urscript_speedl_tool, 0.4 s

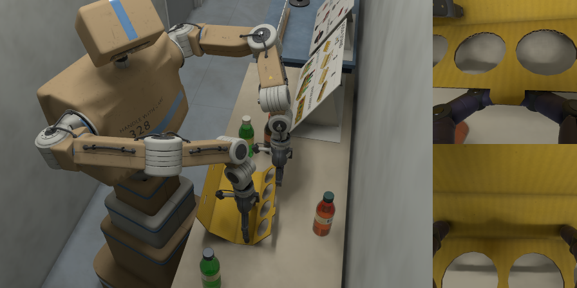R 53 1118 757, 12 99 -2, 20 0 98, 118, tips 0 -67 146, 0 68 146. L 153 1074 870, 3 98 -17, 21 16 96, 0, tips 0 6 129, 0 -4 129. Base. Camera 1916, -3 72 70, 100 5 0

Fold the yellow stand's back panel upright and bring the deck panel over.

speedl(in_tool([0.000, 0.000, 0.000, 0.00, 0.00, 0.00]), a=5) # right
rq_move(44) # right
set_thumb([0.000, 0.000, 0.000]) # right
set_index([0.000, -0.003, 0.002]) # right
speedl(in_tool([0.079, -0.004, -0.027, 0.07, 0.10, 0.00]), a=5) # left
rq_move(255) # left
set_thumb([0.000, 0.000, 0.000]) # left
set_index([0.000, 0.000, 0.000]) # left
set_base([0.000, 0.000, 0.000])
